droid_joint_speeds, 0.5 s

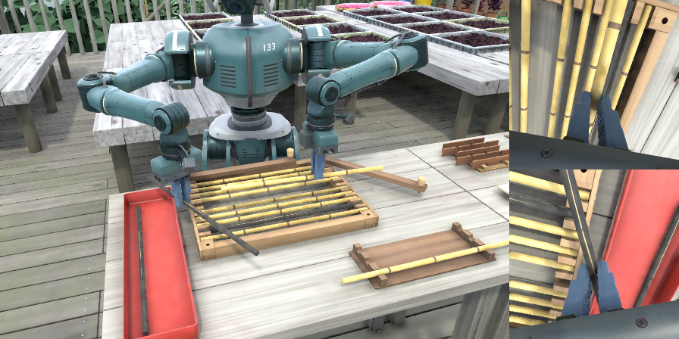R joints 87 37 -87 87 -93 90 11, 517 -177 897, 1 1 -100, 64 -77 0, 10. L joints 105 40 -106 104 -83 79 -14, 461 155 924, 5 -2 -100, 97 23 5, 10. Torso joints 340. Base. Camera 1347 -24 1429, -88 2 -48, 4 100 -2

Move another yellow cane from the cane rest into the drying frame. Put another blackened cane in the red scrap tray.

[-0.02, 0.07, 0.01, -0.35, -0.03, -0.03, 0.28, 1.00, -0.08, -0.31, -0.03, 0.22, -0.07, -0.15, 0.54, 1.00, -0.001, 0.000, 0.000, 0.000]
